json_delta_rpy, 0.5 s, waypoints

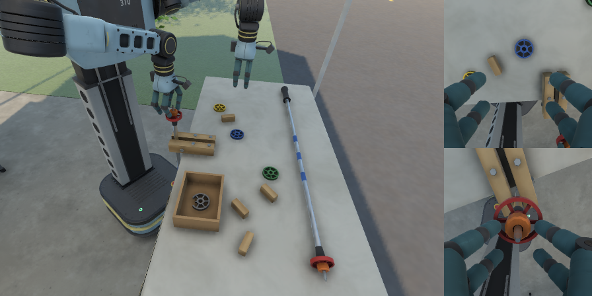R 313 16 929, 0 0 -100, 29 -96 0, 34, tips 19 -25 131, 19 25 131, -19 26 131, -19 -25 131. L 443 250 1009, 0 0 -100, 52 -85 0, 67, tips 19 41 131, 19 -42 131, -19 -41 131, -19 41 131. Base. Camera 881 -393 1399, -45 57 -69, 75 66 6

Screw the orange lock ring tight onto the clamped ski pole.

{"right": {"position": {"x": 19.0, "y": -12.6, "z": 0.0}, "rotation": {"roll": 0.1, "pitch": 0.1, "yaw": 78.7}, "thumb": {"thumb_x": 0.0, "thumb_y": 0.1, "thumb_z": 0.0}, "index": {"index_x": 0.0, "index_y": -0.1, "index_z": 0.1}, "middle": {"middle_x": 0.0, "middle_y": -0.7, "middle_z": 0.3}, "ring": {"ring_x": 0.0, "ring_y": 1.1, "ring_z": 0.2}}, "left": {"rotation": {"roll": 0.1, "pitch": 0.0, "yaw": 0.0}, "grip": 0.61, "thumb": {"thumb_x": 0.0, "thumb_y": -0.2, "thumb_z": 0.3}, "index": {"index_x": 0.0, "index_y": -0.4, "index_z": -0.1}, "middle": {"middle_x": 0.0, "middle_y": -0.1, "middle_z": 0.0}, "ring": {"ring_x": 0.0, "ring_y": 0.6, "ring_z": -0.1}}, "base": {"forward": 0.1, "left": -0.3, "turn_left": 0.0}}
